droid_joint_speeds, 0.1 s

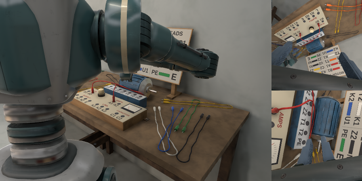R joints 55 52 -74 134 19 -90 171, 454 -193 175, 73 -10 -68, 67 -5 74, 20. L joints 121 64 -92 118 112 -74 -26, 420 182 401, 32 -42 -85, 95 19 26, 110. Torso joints 453. Base. Camera -429 -255 456, 93 4 -37, 4 -100 0

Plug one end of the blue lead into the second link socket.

[-1.50, 0.17, 1.63, 0.19, -0.15, 0.17, -0.06, 0.82, -0.01, 0.01, -0.01, 0.01, -0.01, 0.01, 0.00, 0.00, 0.007, 0.000, 0.000, 0.00]
